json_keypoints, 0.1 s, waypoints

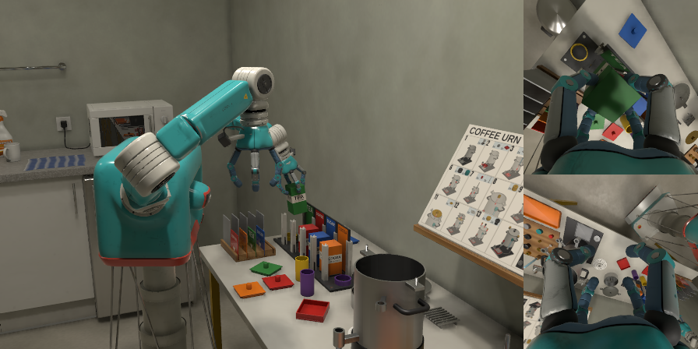R 312 -392 477, 0 0 -100, 0 100 0, 60, tips 0 -37 123, 36 0 123, 0 36 123, -36 0 123. L 438 404 242, 34 13 -93, 88 32 36, 53, tips 0 33 123, 31 0 123, 0 -34 123, -33 0 123. Base. Camera 336 -1559 784, -1 97 -24, 100 0 -2
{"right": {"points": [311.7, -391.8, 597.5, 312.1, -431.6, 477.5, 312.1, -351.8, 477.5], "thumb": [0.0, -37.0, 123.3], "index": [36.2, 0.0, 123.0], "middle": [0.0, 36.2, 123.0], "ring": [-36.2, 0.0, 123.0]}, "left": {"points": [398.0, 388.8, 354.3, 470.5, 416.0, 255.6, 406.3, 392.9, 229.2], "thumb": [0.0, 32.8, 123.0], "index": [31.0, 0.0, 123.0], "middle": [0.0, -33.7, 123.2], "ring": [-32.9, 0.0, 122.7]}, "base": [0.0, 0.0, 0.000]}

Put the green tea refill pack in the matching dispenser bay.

{"right": {"points": [312.3, -392.0, 597.3, 312.2, -431.8, 477.3, 312.2, -352.3, 477.3], "thumb": [0.0, -36.7, 123.6], "index": [36.5, 0.0, 123.1], "middle": [0.0, 36.5, 123.1], "ring": [-36.5, 0.0, 123.1]}, "left": {"points": [404.8, 391.9, 296.1, 470.3, 416.6, 194.4, 419.7, 397.8, 173.7], "thumb": [0.0, 23.5, 120.3], "index": [17.1, 0.0, 119.0], "middle": [3.0, -19.6, 119.8], "ring": [-18.9, 0.0, 118.9]}, "base": [0.3, 0.0, -0.001]}
